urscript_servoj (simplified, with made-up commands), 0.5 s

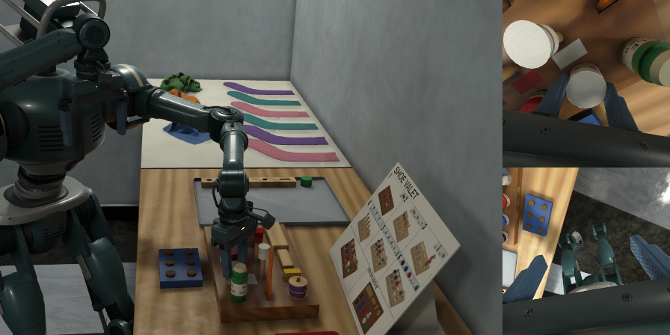R joints 123 30 -83 91 -59 112 -105, 397 -117 399, 0 0 -100, -10 -100 0, 110. L joints 86 20 -93 66 -96 82 54, 584 120 69, 8 1 -100, 13 -99 0, 47. Torso joints 357. Base. Camera 1449 -822 859, -61 69 -39, 73 68 5
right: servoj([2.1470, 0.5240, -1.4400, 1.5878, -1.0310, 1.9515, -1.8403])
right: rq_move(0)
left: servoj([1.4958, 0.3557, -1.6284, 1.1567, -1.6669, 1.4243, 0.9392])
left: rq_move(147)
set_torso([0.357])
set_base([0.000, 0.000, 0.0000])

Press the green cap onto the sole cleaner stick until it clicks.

left: rq_move(114)
set_base([0.000, 0.000, 0.0002])
